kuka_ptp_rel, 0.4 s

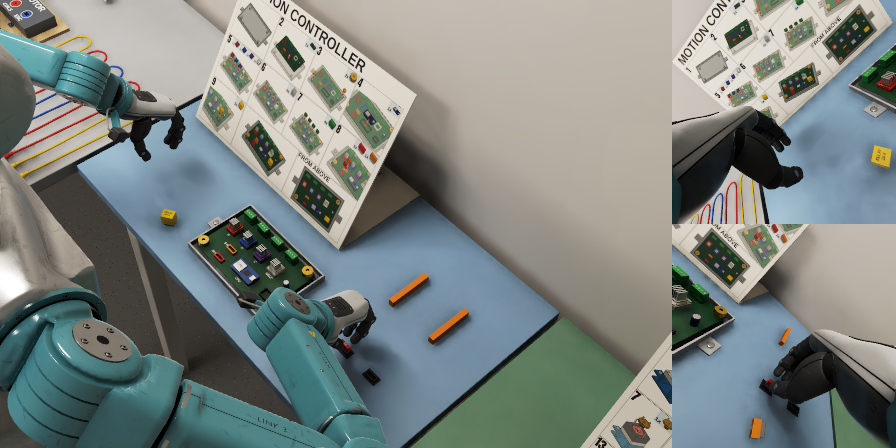R joints 52 48 -88 118 7 -71 87, 434 -179 839, 9 0 -100, 100 -2 9, 8, tips 15 36 124, 21 58 125, 4 58 125. L joints 47 68 -70 122 30 -63 66, 423 297 880, -6 2 -100, -100 -3 6, 36, tips 15 -21 124, 21 -72 125, 5 -72 125. Torso joints 351. Base. Camera -8 -651 1917, 42 47 -78, 76 -65 1

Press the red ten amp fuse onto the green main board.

R: PTP_REL {A1 -1.22, A2 -0.99, A3 -0.14, A4 -1.84, A5 -1.42, A6 0.60, A7 0.84}
R: GRIP(14.6)
R: SET_thumb({thumb_x 0.0, thumb_y -2.0, thumb_z 0.0})
R: SET_index({index_x 0.0, index_y 1.4, index_z 0.0})
R: SET_middle({middle_x 0.0, middle_y 1.5, middle_z 0.0})
L: GRIP(36.3)
